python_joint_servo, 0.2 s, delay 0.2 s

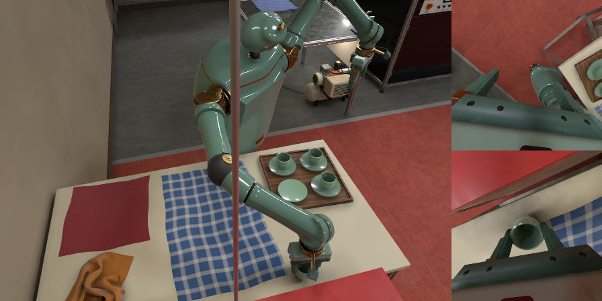R joints 108 46 -113 62 -103 88 -147, 613 -413 841, 1 0 -100, -71 -70 -1, 56. L joints 12 135 0 122 153 -80 46, 390 373 1031, 1 0 -100, 0 -100 0, 110. Torso joints 233. Base. Camera 734 -900 1774, -47 55 -69, 77 64 -2
right.servo_j([1.882, 0.810, -1.980, 1.082, -1.797, 1.537, -2.567])
right.gripper.move(0.056)
left.servo_j([0.214, 2.354, -0.001, 2.127, 2.664, -1.392, 0.811])
left.gripper.move(0.110)
torso.move(0.233)
base.move(0.000, 0.000, 0.000)

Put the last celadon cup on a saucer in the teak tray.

right.servo_j([1.913, 0.819, -1.984, 1.102, -1.804, 1.563, -2.570])
right.gripper.move(0.046)
left.servo_j([0.216, 2.353, -0.002, 2.128, 2.663, -1.392, 0.811])
